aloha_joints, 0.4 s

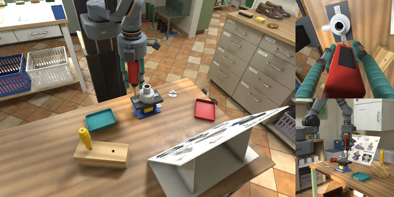R joints -19 29 24 124 -9 38 40, 504 1 203, 0 1 -100, 87 50 0, 48. Torso joints 850. Base. Camera 1006 -186 637, -64 32 -70, 43 90 2
[-0.330, 0.505, 0.420, 2.160, -0.157, 0.659, 0.693, 0.38, 0.850, 0.000, 0.000, 0.000]

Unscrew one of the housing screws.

[-0.332, 0.507, 0.440, 2.163, -0.152, 0.634, 0.699, 0.30, 0.850, 0.000, 0.000, 0.000]
